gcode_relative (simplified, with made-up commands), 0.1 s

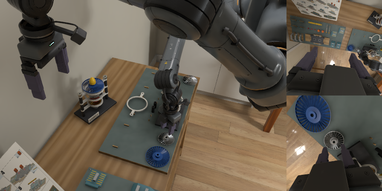R 309 -25 96, 0 0 -100, 86 -51 0, 38. L 541 374 625, 0 0 -100, 0 -100 0, 94. Base. Camera 180 779 1042, 22 -70 -68, -95 -32 3

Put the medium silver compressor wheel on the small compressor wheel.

T1 G91 G1 X0.0 Y0.0 Z-11.0
